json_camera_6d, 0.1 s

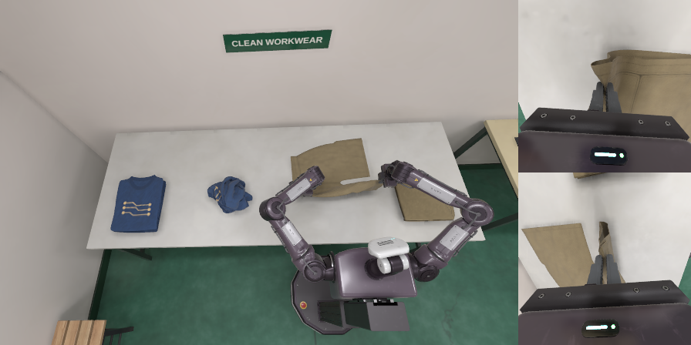R 639 42 1418, 4 28 96, 1 96 -28, 6. L 262 114 1538, 4 43 90, -1 -90 43, 4. Base. Camera 1554, -4 -44 -90
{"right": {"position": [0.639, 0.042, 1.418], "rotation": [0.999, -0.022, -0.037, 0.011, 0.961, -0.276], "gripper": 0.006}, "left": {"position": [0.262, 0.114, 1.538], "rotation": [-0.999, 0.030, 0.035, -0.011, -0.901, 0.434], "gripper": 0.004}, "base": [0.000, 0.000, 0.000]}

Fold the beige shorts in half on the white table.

{"right": {"position": [0.639, 0.041, 1.420], "rotation": [0.999, -0.021, -0.038, 0.010, 0.960, -0.279], "gripper": 0.006}, "left": {"position": [0.262, 0.112, 1.540], "rotation": [-0.999, 0.030, 0.034, -0.012, -0.899, 0.437], "gripper": 0.000}, "base": [0.022, 0.000, 0.000]}
